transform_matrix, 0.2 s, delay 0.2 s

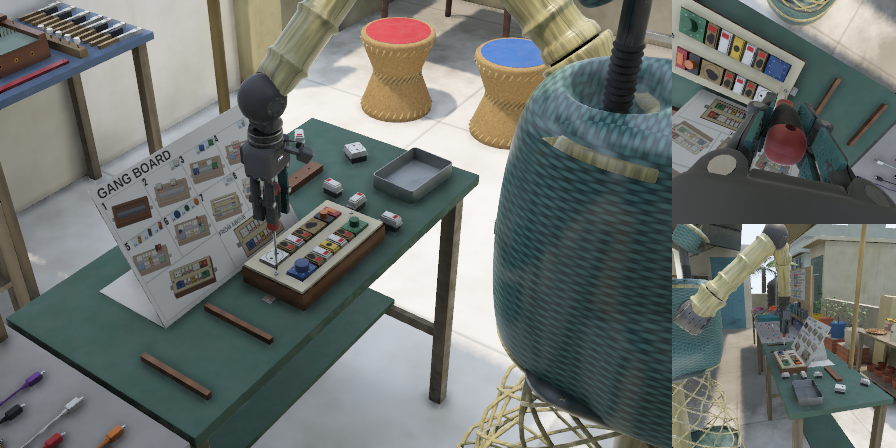R 623 72 1009, 0 0 -100, -2 100 0, 30. Base. Camera -111 1146 1905, 39 -71 -59, -88 -47 -2
matrix: -1.000 -0.023 -0.003 0.623 -0.023 1.000 -0.002 0.072 0.003 -0.001 -1.000 1.009; gripper: 0.030
base: 0.000 0.000 0.000

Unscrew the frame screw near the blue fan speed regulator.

matrix: -0.636 0.772 -0.009 0.622 0.772 0.636 -0.006 0.073 0.001 -0.010 -1.000 1.009; gripper: 0.000
